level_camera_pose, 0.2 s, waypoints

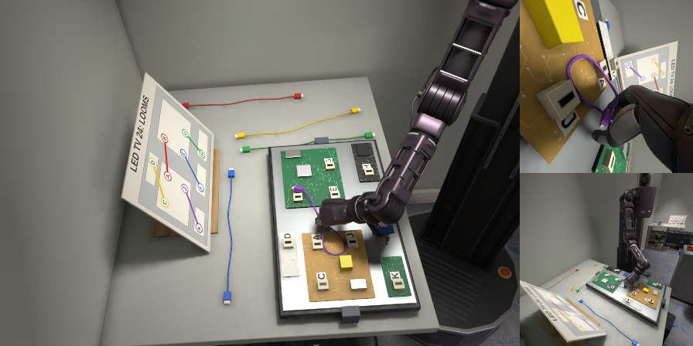R 116 987 638, -7 83 55, -99 0 -13, 19, tips 13 17 104, 13 61 105, 6 37 59, -8 34 53, -18 33 49. Base. Camera 1040, -5 78 63, 100 6 0
R529747409493583555401500487019t500500500i500500500m500500500r500500500l500500500 B500500500

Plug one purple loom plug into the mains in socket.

R529747409493583555401500487022t499500500i499504500m500500502r500500501
